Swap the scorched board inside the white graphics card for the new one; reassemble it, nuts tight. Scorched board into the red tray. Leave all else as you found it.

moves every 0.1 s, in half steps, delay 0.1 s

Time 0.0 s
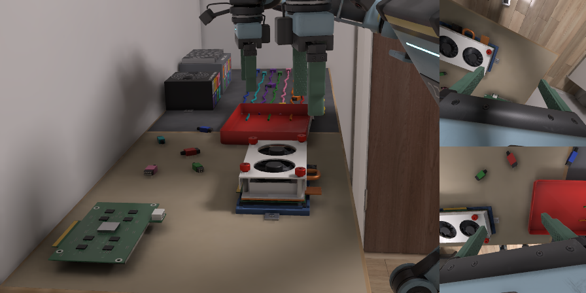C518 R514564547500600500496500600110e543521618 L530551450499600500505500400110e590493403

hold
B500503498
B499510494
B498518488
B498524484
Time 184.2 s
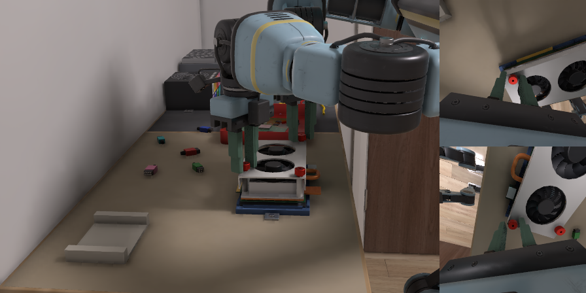C518 R538585518500600500409500457026e545520595 L508585482498600500568501573026e546536413

R500500500500412500500 L500500500500412500500
R500500500500394500500 L500500500500394500500e498498502
R500500500502390500500e498510502 L500500500500390500500
R500500500500390500500 L500500500500390500500
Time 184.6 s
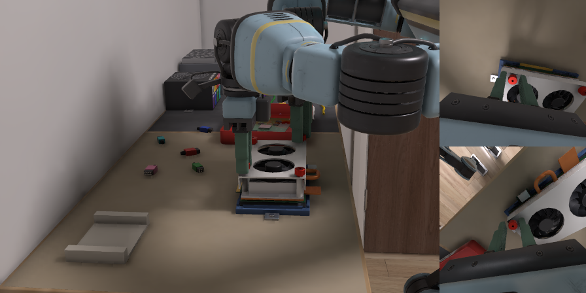C518 R538586518500600500454500411026e545522595 L508586482498600499510501599026e546537413

R500500500500390500500 L500500500502390500500
R500500502500392500500e498506500 L500500500502390500500e498500502
R500500500500390500500 L500500500500390500500
R500500500500390500500 L500500500500390500500
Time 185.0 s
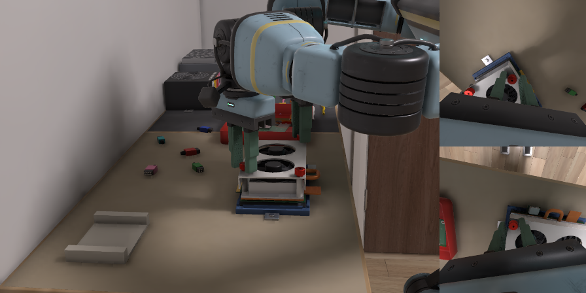C518 R538585518500600500535500406026e545524595 L508585482498600500432499574026e546537413

R500500500500390500500 L500500500500390500500e500500500
R500500500500390500500 L500500500500392500500
R500500500500390500500 L502500500500390500500e500496500
R500500500500390500500 L502500500500388500500
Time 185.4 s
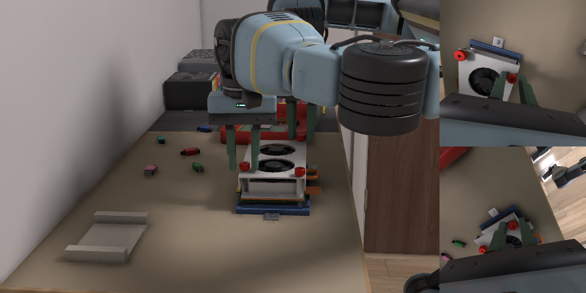C518 R538585518500600500593500463026e544527595 L508585482498600500400498500026e546537413

R500500500502390500500e499502496 L500500500500390500500
R500500500502390500500 L500500500500390500500
R500502500500390500500 L498500500500390500500
R500502500500390498500 L500504500502390500500
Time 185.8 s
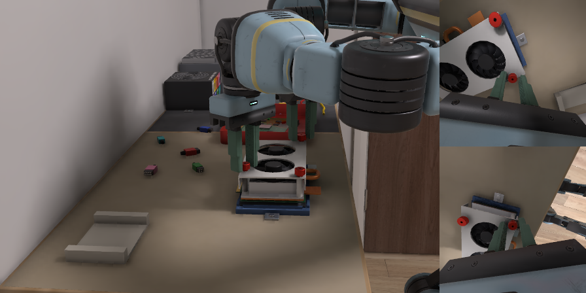C518 R538585518500600500590500544026e544528595 L508585482498600500433498425026e546536413

R498498500500390500500 L500500500502390500500e498498500
R500500500500390500500e500502500 L500498500500390500500
R500500500500390500500 L500498500500390500500
R500498500500390500500 L500498500500390500500
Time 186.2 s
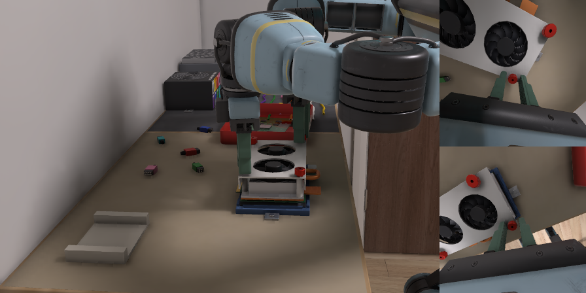C518 R538585518500600499517501599026e544530596 L508585482498600500521500402026e546536413

R500504502502390500500 L500504500500390500500
R500500500502390500500 L500500500500390500500
R500500498500390500500 L500500500500390500500
R500500498500390500500 L500500500500390500500e498498500
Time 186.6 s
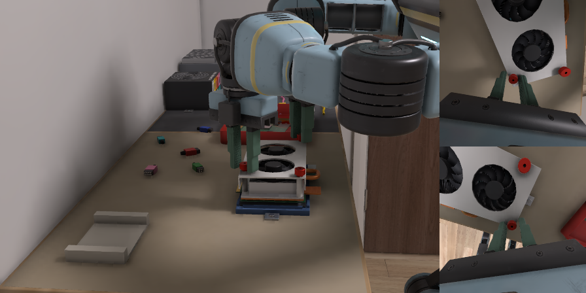C518 R538585518500600500438500579026e544532595 L508585482499600499587501450026e546537414

R500500502500398500500e500500500 L500500500500398500500
R500498502500436500500 L500500500500436500500
R500498500500476500500 L500498500500476502500
L502502500500496500500
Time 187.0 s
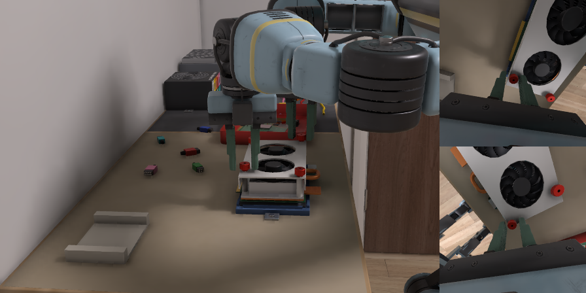C518 R538585518500600499408500540026e544532596 L508585482499600500600501497026e546536414

R500500500500500500483 L500500500500502500483
hold
L500500500500500500500
hold
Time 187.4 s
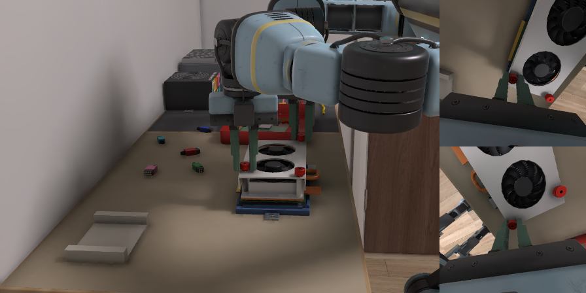C518 R538585518500600499408500539016e544532596 L508585482499600499600501497016e546536413

R498500500500508500500 L498500500500508500500
R498500500500548500500 L498500500500546500500
R498500500500588500500 L498500500500588500500
R498500500500606500500 L498500500500606500500
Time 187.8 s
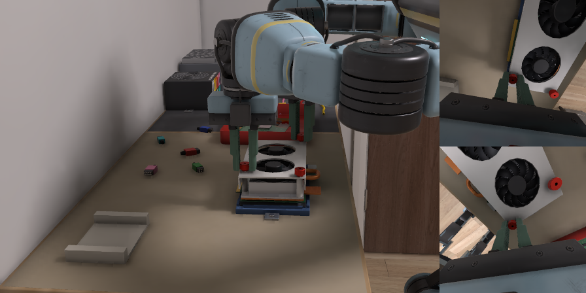C518 R538585518500600499427500568016e544532596 L508585482499600499593501464016e546537414

R498500500500610500500e500490498 L498500500500610500500e500498498
R498500500500612500500 L498500500500612500500
R498500500500612500500 L498500500500610500500
R498500502500610500500 L498500500500610500500e500496500
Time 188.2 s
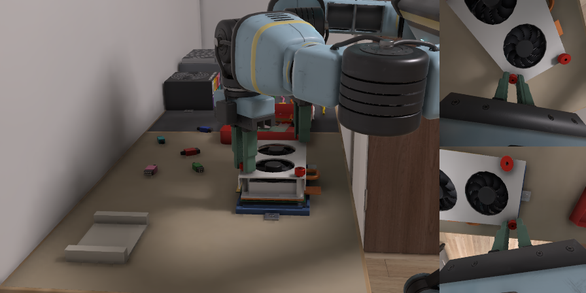C518 R538585518500600500491500600016e544531595 L508586482498600500545500411016e546537413

R498500502500610500500 L498500500500610500500
R498500502500612500500e502486498 L498500500500610500500
R498500502500610500500 L498500500500608500500
R498500502500610500500 L498500500500610500500
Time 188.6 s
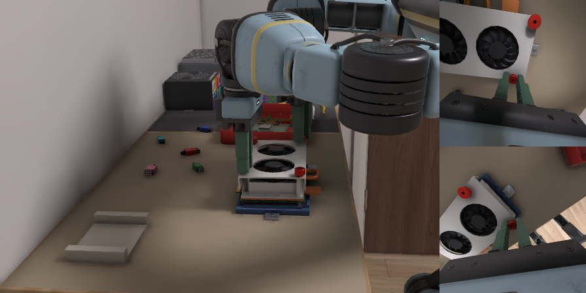C518 R538586518501600500568500573016e544530595 L508586482498600500464499407016e546537413

R498500502500610502500 L498500500500610500500
R499500504500612502500 L498500500500610500500e500496498
R499500504500612500500e502484500 L498500500500610500500
R499500504500612500500 L498500500500610500500
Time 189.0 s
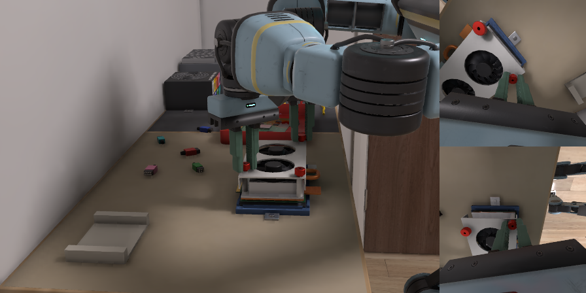C518 R538586517500600499599500488016e544528595 L508586482498600500403499475016e546536413

R501500504502610500500 L498500500500608500500
R501500504502610500500 L498500500498610500500
R501500504500610500500 L498500500500610500500
R501500504500610500500e502486500 L498500500500610500500e500498498
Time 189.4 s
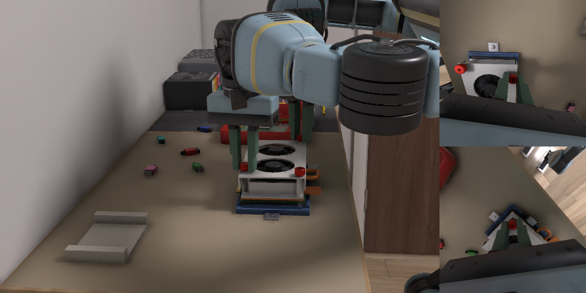C518 R538586518500600499558499418016e544526595 L508586482499600500416499555016e546537413

R501500504500610500500 L498500500500610500500
R500500502500610500500 L498500500500610502500
R502500502500612500500 L498500500500610502500e500496500
R502500502500610500500 L498500500500610500500
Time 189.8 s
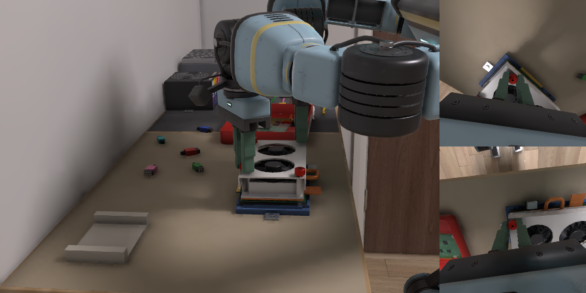C518 R538586518500600500477499403016e545524595 L508586482499600500485500599016e546537413

R502500502500608500500e504480497 L498500500500608500500
R502500502500610498500 L498500500500608500500e500498500
R500500500500604500500 L498500500500602502500
R500500500500564500500 L498500500500564502500
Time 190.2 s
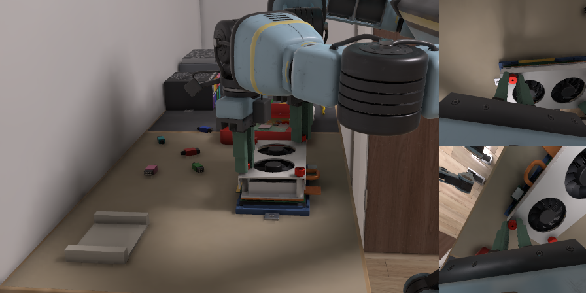C518 R538586518500600500414500449016e545520595 L508586482499600500561501579016e546537413

L498500500500524500500
hold
hold
R500500500500500500510 L498500500500498500510
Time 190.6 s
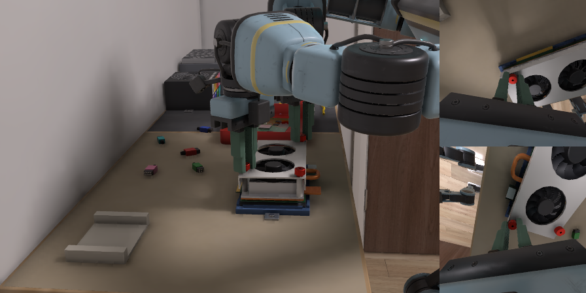C518 R538586518500600500409500458016e545519594 L508586482499600500569501572016e546537413

hold
hold
hold
R500500500500492500500 L502500500500492500500
